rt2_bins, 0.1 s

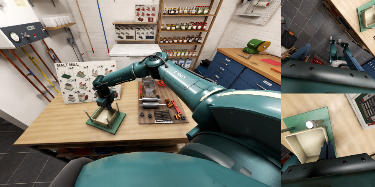R 541 -75 60, 1 1 -100, 62 -78 0, 2. L 298 271 368, 0 0 -100, 0 -100 0, 110. Base. Head -32 43. Camera 100 -44 555, 62 -39 -68, -53 -85 0

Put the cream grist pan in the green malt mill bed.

0 128 128 128 128 128 128 255 128 128 128 128 128 128 0 128 128 128 128 128
